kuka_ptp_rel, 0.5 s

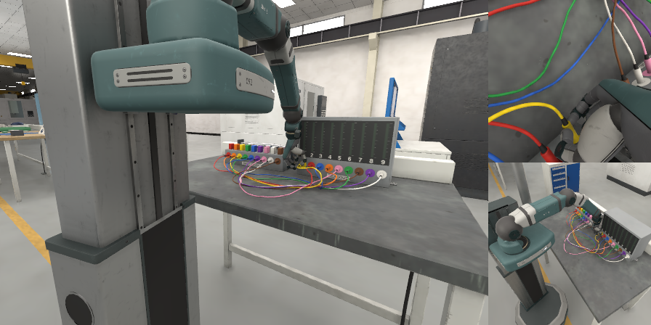R joints -85 77 57 31 -94, 157 664 43, 62 19 -76, -78 18 -59, 1, tips 17 35 106, 19 56 108, 6 45 63. Torso joints 820. Base. Camera 261 -334 260, -34 92 -20, 94 35 0

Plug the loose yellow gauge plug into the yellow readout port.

PTP_REL {A1 0.19, A2 1.37, A3 -2.94, A4 1.57, A5 -0.18}
GRIP(0.0)
SET_thumb({thumb_x 1.7, thumb_y 7.4, thumb_z -6.1})
SET_index({index_x 2.4, index_y -7.6, index_z -7.7})
